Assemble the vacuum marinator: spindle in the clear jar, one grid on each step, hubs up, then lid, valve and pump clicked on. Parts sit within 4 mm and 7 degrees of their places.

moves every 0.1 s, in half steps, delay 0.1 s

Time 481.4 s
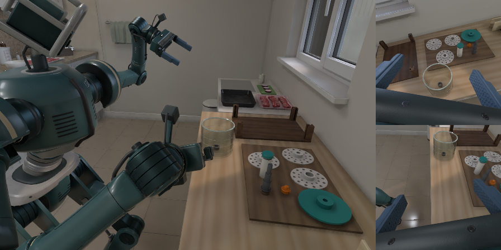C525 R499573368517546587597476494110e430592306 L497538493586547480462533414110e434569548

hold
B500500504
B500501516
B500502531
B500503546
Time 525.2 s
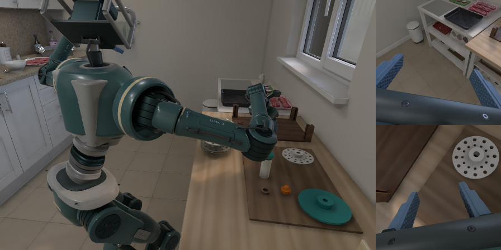C525 R592613485544583534562500421066e549579394 L410538562557547567559533426110e332569532

R601546485503510497500
R597550484501510498500
R592554483501510498500
R576554486501508498500
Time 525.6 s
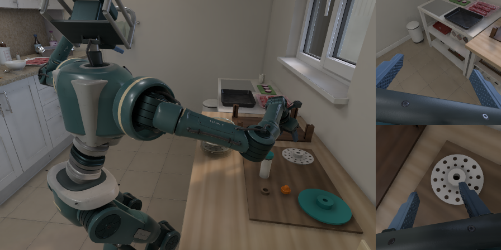C525 R614623481548582532556500417066e549581398 L410538562557547567559533426110e332569532

R552548492501508498500
R525534498
R509516502
hold
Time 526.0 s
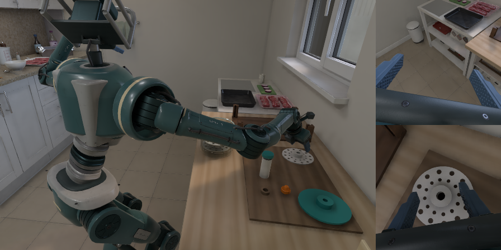C525 R626632479550581531552500414066e548584405 L410538562557547567559533426110e332569532

R499500502
hold
R499510502500500500494
R499526504
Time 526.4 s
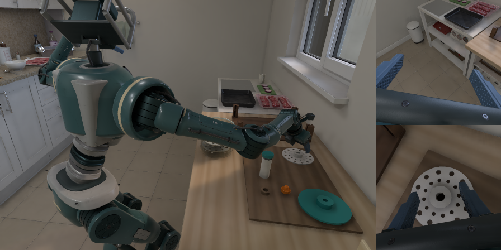C525 R626633479550581530552500414066e548584406 L410538562557547567559533426110e332569532

R499538504
R500540500
R500528500
R500514500
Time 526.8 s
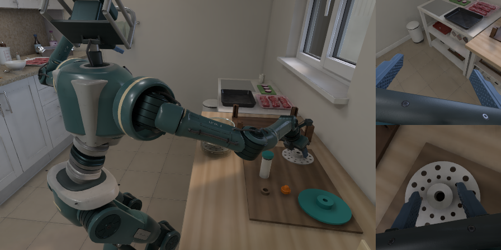C525 R626641479550581530552500414060e547587408 L410538562557547567559533426110e332569532

hold
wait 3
R500500500500500500460
R500500500500500500460
R500500500500500500460
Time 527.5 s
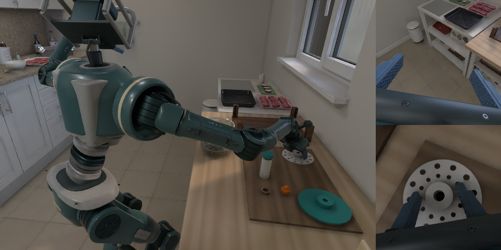C525 R626641479550581531552500414055e547587408 L410538562557547567559533426110e332569532

R500500500500500500460
R500500500500500500490
R500500500500500500490
R500500500500500500490
hold
R497488500
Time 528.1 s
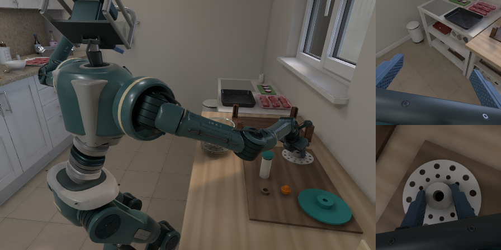C525 R626641479550581530552500414040e547587408 L410538562557547567559533426110e332569532

R492468501500498500500
R475446505500496500500
R449432506500494500500
R430430510500492500500
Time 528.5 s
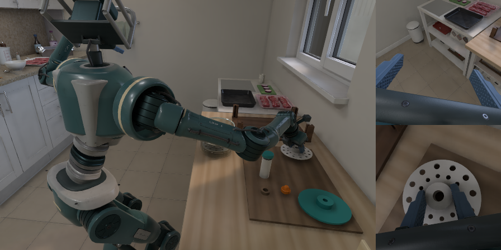C525 R622633480550581531553500415040e548585405 L411538562557547567559533426110e332569532

R419434511500490500500e505474454
R413438511500490500500
R410442512499490502500
R409444513500492503500
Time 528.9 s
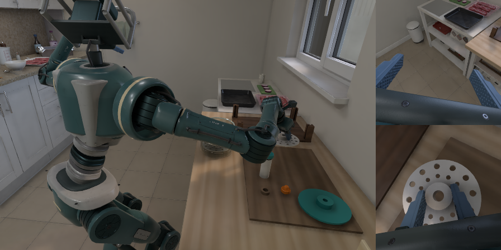C525 R604619482548580535559500419040e549580395 L410538562557547567559533426110e332569532

R406450513500492503500
R403456514500490500500
R400460514500490500500
R397466514500490500500
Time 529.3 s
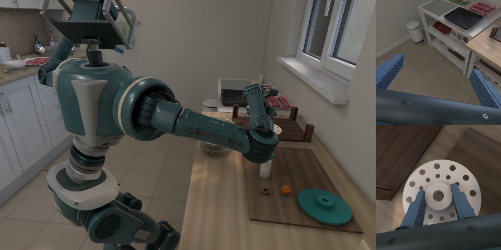C525 R584609485546581538564500423040e549578391 L410538562557547567559533426110e332569532

R396472515499490502500
R393480516499490502500
R393488516500490500500
R393494516500488500500
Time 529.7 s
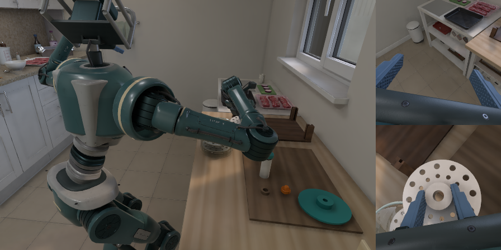C525 R562603488543581541569500428040e549578393 L410538562557547567559533426110e332569532

R396500515499488502500
R412510513499490502500e501508533
R438522510502492501500
R466520505502494501500
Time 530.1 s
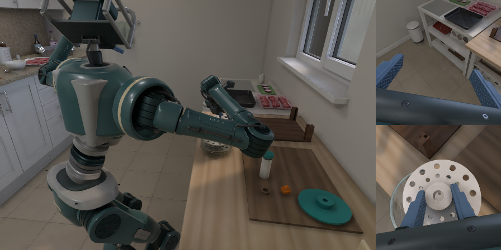C525 R541604491539581544575500434040e550580401 L410538563557547567559533426110e332569532

R486512501
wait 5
R502500501
hold
hold
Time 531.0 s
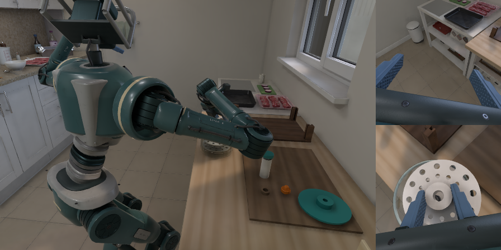C525 R539607492538581545576500435040e549581401 L410538562557547567559533426110e332569532

hold
R492500506
R484502512
R484506515
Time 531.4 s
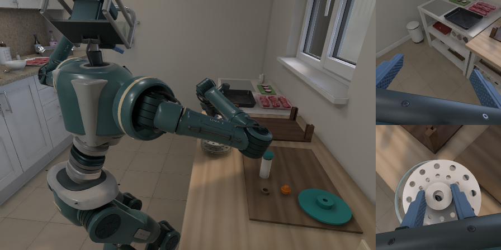C525 R538607493538581545576500435040e549581402 L410538562557547567559533426110e332569532

R487508512
R491512508
R497516503
R500520500
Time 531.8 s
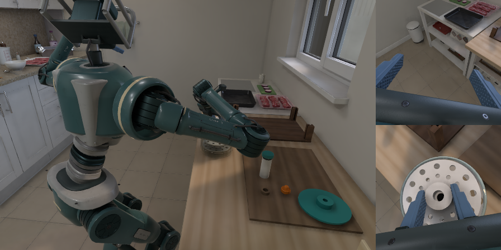C525 R535609495538581545576500435040e549583406 L410538562557547567559533426110e332569532

R501522498
R500530500
R500538500
R500538500
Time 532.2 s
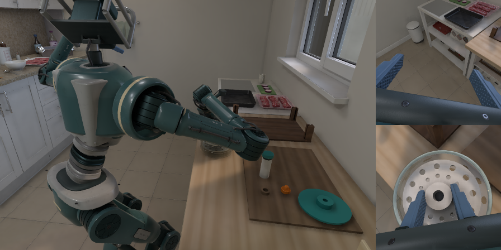C525 R535615495538581545576500435040e548585405 L410538562557547567559533426110e332569532

R500532500
R500518500
hold
hold
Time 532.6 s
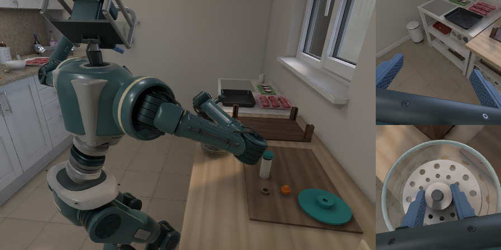C525 R535620495538581545576500435040e547588404 L410538562557547567559533426110e332569532

hold
R500500500500500500518
hold
hold
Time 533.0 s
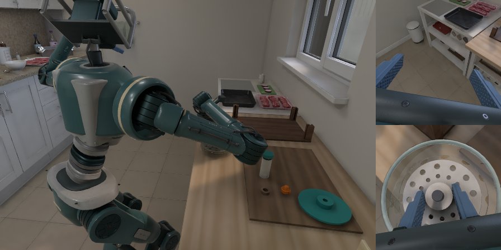C525 R535620495538581545576500435049e547588404 L410538562557547567559533426110e332569532

hold
R500486500
R500464500
R507440492500504500514
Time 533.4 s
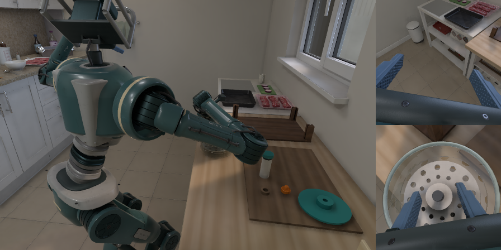C525 R535618495538581545576500435058e547588404 L410538562557547567559533426110e332569532

R518422479500508500500
R537426458500514500500
R555446434500518500500
R567468420498518499500
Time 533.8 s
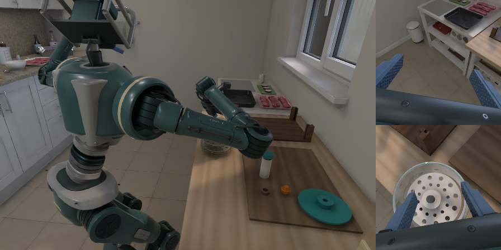C525 R541603488541581542571500430072e549581402 L410538563557547567559533426110e332569532

R571484416497518500500
R571494416499518502500
R572500414500518500500
R574504413500516500500
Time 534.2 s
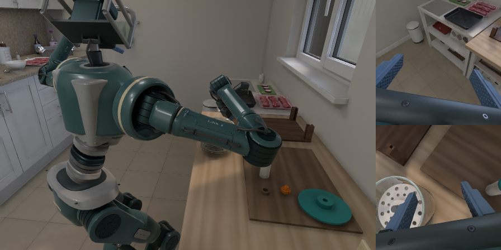C525 R556600470547581536561500420072e548574382 L410538563557547567559533426110e332569532

R572508414500516500500
R572512414500518500500
R571516416498516499500
R571522416498516499500
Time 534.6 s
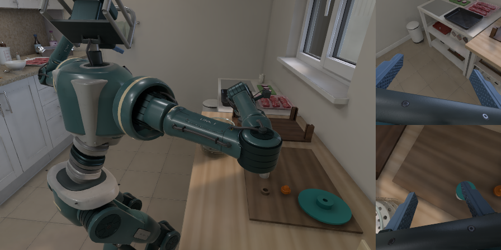C525 R572602451551581530550500414072e540564362 L410538562557547567559533426110e332569532

R569526415500516500500
R568528416500516500500e466466463
R568532419500516500500
R567536420500516500500
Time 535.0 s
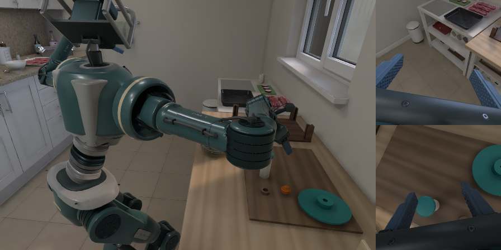C525 R586608433554581523540500408072e531555351 L410538562557547567559533426110e332569532

R565540419499518502500
R565542419500518500500
R566544422500516500500
R564546423500516500500
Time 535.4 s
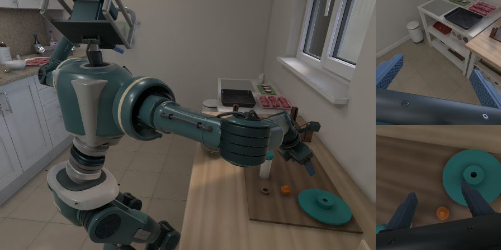C525 R601617415556581516528500404072e527551348 L410538562557547567559533426110e332569532

R562550426500516500500
R550550437500516500500
R535544457500514500500
R518530476498508499500
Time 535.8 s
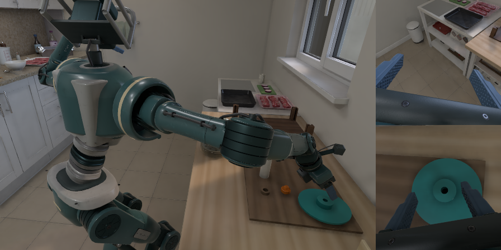C525 R613627400557581510516500401072e529553349 L410538562557547567559533426110e332569532

R508514491
R501504498
hold
hold
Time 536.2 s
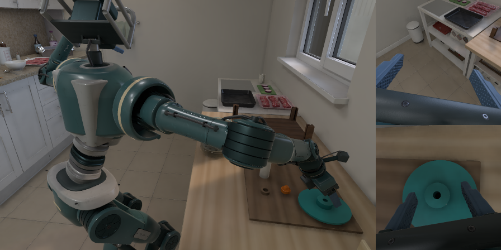C525 R614630398558581508514500401072e530554350 L410538562557547567559533426110e332569532

hold
R505514507500500500494
R508530512
R505540510
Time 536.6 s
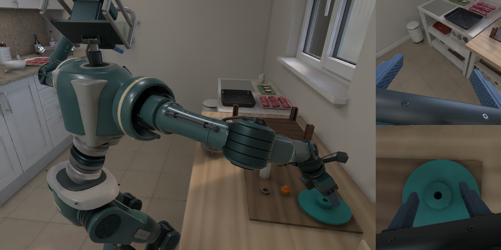C525 R615632399558581508514500401066e531555351 L410538562557547567559533426110e332569532

R503538503
R500524500
hold
hold
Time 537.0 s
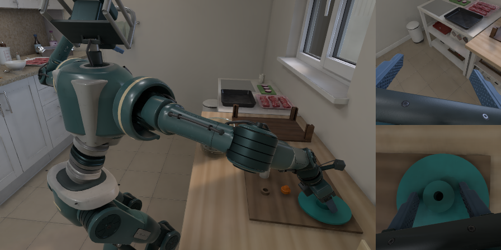C525 R615639400558581508514499401066e533558353 L410538562557547567559533426110e332569532

hold
R500500500502500501460
R500500500502500501460
R500500500500500500460
R502500501498500499460
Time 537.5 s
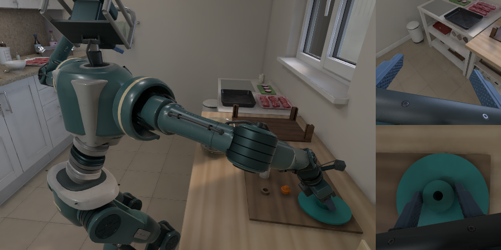C525 R615639400557581508514500401049e533558353 L410538562557547567559533426110e332569532

R500500500500500500460
R500500500500500500490
R500500500500500500490
R500500500500500500490
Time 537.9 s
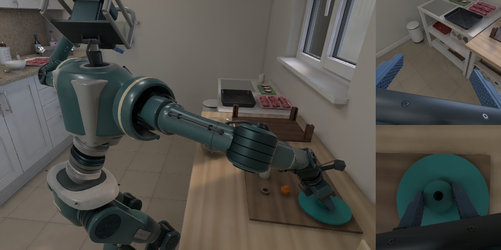C525 R615639400558581508514500401045e533558353 L410538562557547567559533426110e332569532

R499486502
R499464502
R495436509500496500500
R484412521500492500500
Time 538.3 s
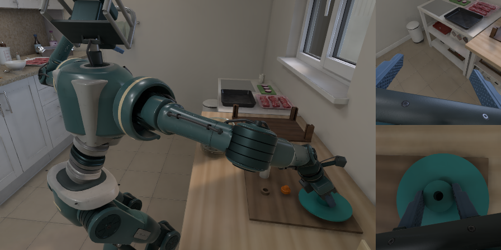C525 R615634400557581508514500401045e532557352 L411538562557547567559533426110e332569532

R468406536500488500500
R458412551500484500500
R449426562500484500500
R444436570500484500500e495500496
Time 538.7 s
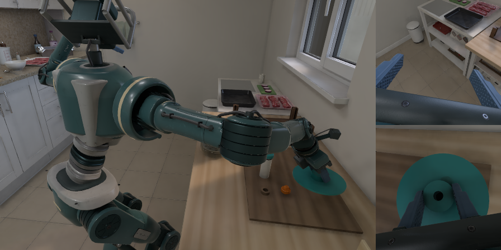C525 R608615409556581514524500403045e528551348 L410538562557547567559533426110e332569532

R438446576500482500500e501512498
R435454581500482500500
R433462582500482500500
R432468584500482500500
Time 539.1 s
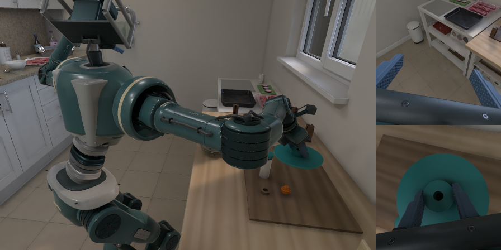C525 R594604426554582520536499407045e528552348 L410538562557547567559533426110e332569532

R431470585503482500500
R431476585503482500500
R431482585500482500500
R431486585500482500500
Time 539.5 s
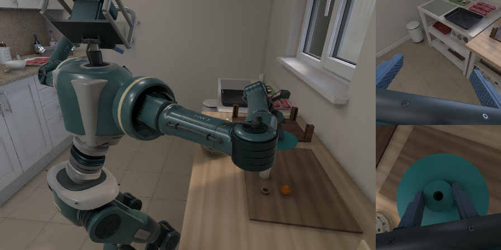C525 R580598444551581528548500413045e534558354 L410538562557547567559533426110e332569532

R429490587500480500500
R428496586500480500500
R428502586502480501500
R426506587502480501500
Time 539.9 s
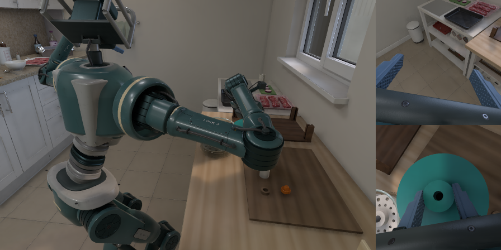C525 R564596463546581535561500420045e543567369 L410538562557547567559533426110e332569532

R429512587500480500500
R431516585500480500500
R441522571502482501500
R458526548503484500500e502518544
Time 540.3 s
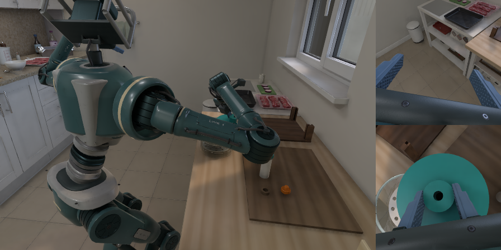C525 R549599482540582542572500430045e549576389 L410538563557547567559533426110e332569532

R476522527500490500500e501508520
R491510511
R499502502500498500500
hold
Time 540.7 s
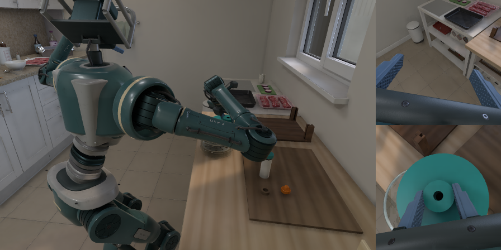C525 R545603487538582544576500435045e549579395 L410538562557547567559533426110e332569532

hold
R488498508
R476498519
R465500528
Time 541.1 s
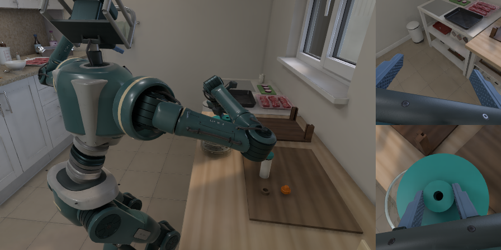C525 R543603488537581544576500435045e549579396 L410538562557547567559533426110e332569532

R461502532
R466504526
R477506517
R489510509
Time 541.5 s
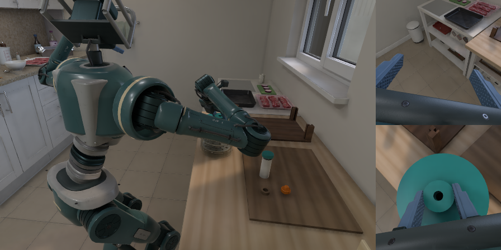C525 R536604494538581544576500435045e549582406 L410538563557547567559533426110e332569532

R496516502
R498518499
R500520500
R500524500
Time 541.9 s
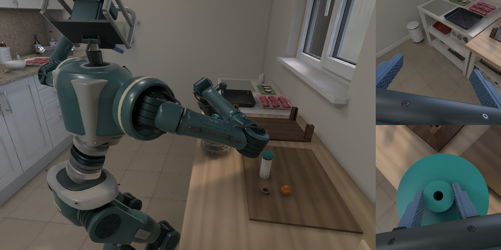C525 R535607495538581544576500435045e548584407 L410538562557547567559533426110e332569532

R500530500
R498532499
R500528500
R500512497
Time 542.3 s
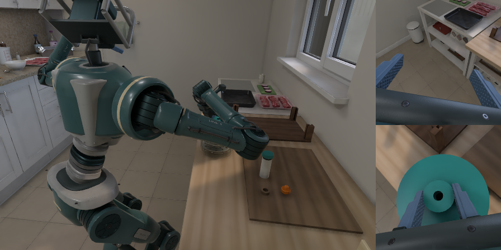C525 R535608495539579547577500436045e548585405 L410538562558547567559533426110e332569532

R500496497
R498494499
R500492500
hold
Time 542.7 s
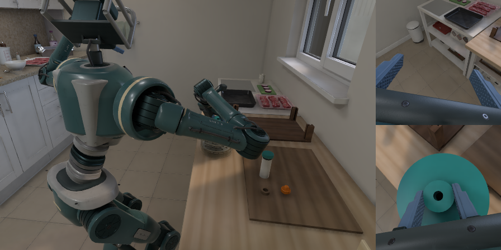C525 R535608495537581545576501436045e548584406 L411538563557547567559533426110e332569532

hold
R501496498501502498510
R501500498501502498519
hold
